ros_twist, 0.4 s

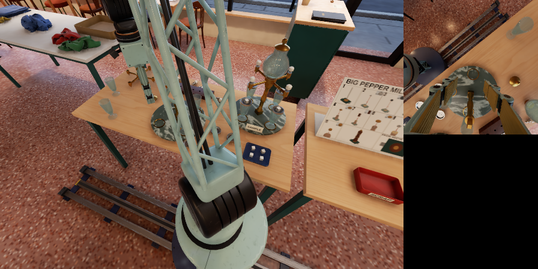R 479 -352 242, -2 0 -100, 70 -72 -1, 78. Base. Camera 9 140 727, 24 -58 -78, -93 -38 0

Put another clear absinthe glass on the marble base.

twist: {linear: {x: 0.270, y: 0.029, z: -0.059}, angular: {x: 0.00, y: 0.00, z: 0.00}}
gripper: {position: 0.078}
cmd_vel: {linear: {x: 0.000, y: 0.000}, angular: {z: 0.000}}
